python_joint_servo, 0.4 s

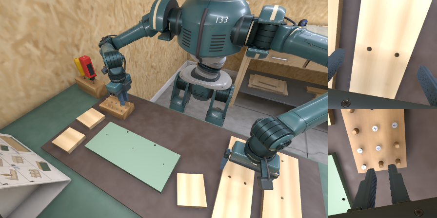R joints 43 56 -47 121 -110 104 138, 379 -255 944, 0 0 -100, -100 -9 0, 20. L joints 97 54 -114 99 -89 71 45, 467 291 925, 0 0 -100, 4 -100 0, 110. Torso joints 438. Base. Camera 775 186 1429, -62 -36 -70, -48 88 -2
right.servo_j([0.758, 0.976, -0.813, 2.107, -1.913, 1.811, 2.406])
right.gripper.move(0.020)
left.servo_j([1.693, 0.948, -1.989, 1.720, -1.548, 1.246, 0.789])
left.gripper.move(0.110)
torso.move(0.438)
base.move(0.000, 0.000, 0.000)

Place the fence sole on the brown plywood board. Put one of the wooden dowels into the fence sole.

right.servo_j([0.751, 0.969, -0.808, 2.103, -1.920, 1.813, 2.481])
